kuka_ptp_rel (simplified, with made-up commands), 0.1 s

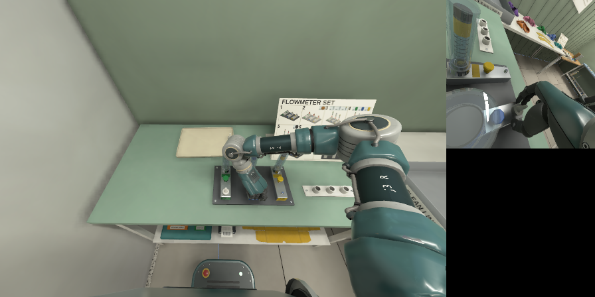R joints 86 29 -112 105 -82 99 29, 385 -118 910, 0 1 -100, -69 -73 -1, 34, tips 15 22 124, 24 72 126, 7 72 125, -10 40 66, -22 39 60. Torso joints 762. Base. Camera 131 -1 1479, 64 1 -77, 2 -100 0

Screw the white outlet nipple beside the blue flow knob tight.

PTP_REL {A1 1.13, A2 -0.72, A3 -1.82, A4 3.39, A5 -5.08, A6 0.05, A7 -6.42}
GRIP(34.6)
